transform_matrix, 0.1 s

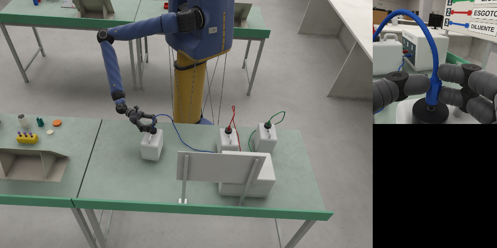R 449 -739 220, 92 39 -5, 39 -92 6, 8, tips 0 -17 158, 15 12 160, -15 15 161. Base. Camera 1556 -1356 1577, -54 43 -73, 58 81 5
matrix: 0.021 0.392 0.920 0.449 0.077 -0.918 0.390 -0.739 0.997 0.062 -0.049 0.220; gripper: 0.008; thumb: 0.000 -0.017 0.158; index: 0.015 0.012 0.160; middle: -0.015 0.015 0.161
base: 0.000 0.000 0.000

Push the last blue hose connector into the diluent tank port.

matrix: 0.032 0.393 0.919 0.449 0.080 -0.918 0.390 -0.739 0.996 0.061 -0.061 0.213; gripper: 0.000; thumb: 0.000 -0.004 0.151; index: 0.015 -0.001 0.154; middle: -0.015 0.002 0.154
